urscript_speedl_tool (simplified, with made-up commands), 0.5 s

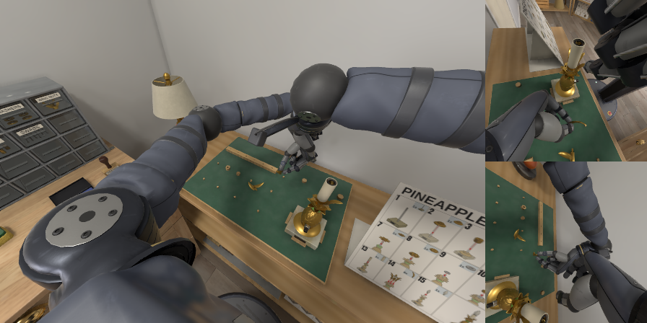R 166 291 322, 48 88 -3, -16 12 98, 16, tips 15 25 124, 15 68 126, 7 44 74, -10 40 66, -21 39 59. L 141 425 385, -62 73 -29, -74 -41 53, 0, tips 15 -38 125, 16 -53 126, 6 -43 71, -10 -41 63, -21 -39 57. Base. Camera 612, 0 71 70, 100 0 0

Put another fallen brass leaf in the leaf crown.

right: speedl(in_tool([0.103, 0.066, 0.038, -0.42, -0.30, -0.47]), a=5)
right: rq_move(213)
right: set_thumb([0.000, 0.000, 0.000])
right: set_index([0.000, 0.000, 0.000])
right: set_middle([0.000, 0.000, 0.000])
right: set_ring([0.000, 0.000, 0.000])
right: set_little([0.000, 0.000, 0.000])
left: speedl(in_tool([0.001, 0.001, -0.002, 0.01, 0.02, 0.00]), a=5)
left: rq_move(255)
left: set_thumb([0.000, 0.000, 0.000])
left: set_index([0.000, 0.000, 0.000])
left: set_middle([0.000, 0.000, 0.000])
left: set_ring([0.000, 0.000, 0.000])
left: set_little([0.000, 0.000, 0.000])
set_base([0.000, 0.000, 0.000])
